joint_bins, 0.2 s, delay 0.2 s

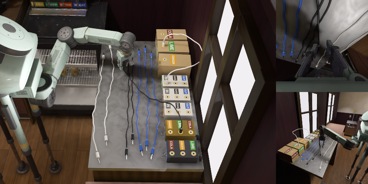R joints -77 111 77 96 80 112 40, 642 274 83, -11 27 -96, -87 -50 -3, 27. Torso joints 608. Base. Camera 693 -1164 1433, 2 67 -74, 100 0 3

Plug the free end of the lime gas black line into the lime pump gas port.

128 129 136 124 133 129 145 57 128 128 128 128
